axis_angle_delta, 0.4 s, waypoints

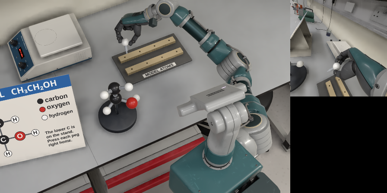R 684 -147 216, -1 37 -93, 83 52 19, 23, tips 14 26 124, 24 64 126, 6 65 125, -10 43 57, -22 42 51. Camera -275 477 1528, 45 -33 -83, -61 -79 -1

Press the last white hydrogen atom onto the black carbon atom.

position: -3.5 10.1 1.3; rotation: 0.27 0.94 0.23 22.2; gripper: 0.8; thumb: 0.1 1.0 -0.2; index: -0.2 -0.7 -0.2; middle: 0.0 -0.3 -0.1; ring: 0.0 0.0 0.0; little: 0.1 0.0 0.0
